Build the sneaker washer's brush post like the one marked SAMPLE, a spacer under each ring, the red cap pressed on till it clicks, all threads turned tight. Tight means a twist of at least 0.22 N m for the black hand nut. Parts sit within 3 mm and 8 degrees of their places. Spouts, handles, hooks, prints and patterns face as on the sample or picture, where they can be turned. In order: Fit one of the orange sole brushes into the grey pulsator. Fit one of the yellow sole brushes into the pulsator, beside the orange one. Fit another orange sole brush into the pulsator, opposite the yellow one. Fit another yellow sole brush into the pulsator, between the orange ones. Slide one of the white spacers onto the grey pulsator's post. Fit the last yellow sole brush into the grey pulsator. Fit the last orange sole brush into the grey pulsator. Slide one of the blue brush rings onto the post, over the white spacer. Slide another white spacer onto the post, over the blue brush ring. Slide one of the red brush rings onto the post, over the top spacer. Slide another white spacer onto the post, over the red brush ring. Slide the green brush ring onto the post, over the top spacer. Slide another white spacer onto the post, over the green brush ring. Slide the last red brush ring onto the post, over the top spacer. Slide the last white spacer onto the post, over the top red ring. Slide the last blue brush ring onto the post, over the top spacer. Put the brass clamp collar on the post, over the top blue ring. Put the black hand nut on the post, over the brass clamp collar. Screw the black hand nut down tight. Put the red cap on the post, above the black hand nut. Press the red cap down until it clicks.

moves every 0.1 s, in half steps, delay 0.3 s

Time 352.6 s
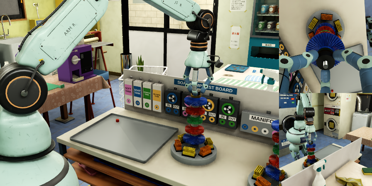C519 R551586501500600500401500484032t500477647i520512647m478512647e479491464

R500500500500610500500t500511495i485493493m515490493
R500498500500610500500t500512495i483492492m516489492
R500498500499610501500
R500500500499610501500i483493492
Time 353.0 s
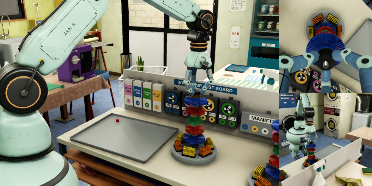C519 R551586501500600500416500555027t500480646i519510646m481512646e479491464

R501500501499610499500
R500498500499610499500
R501498499500610500500
R503500500500612500500
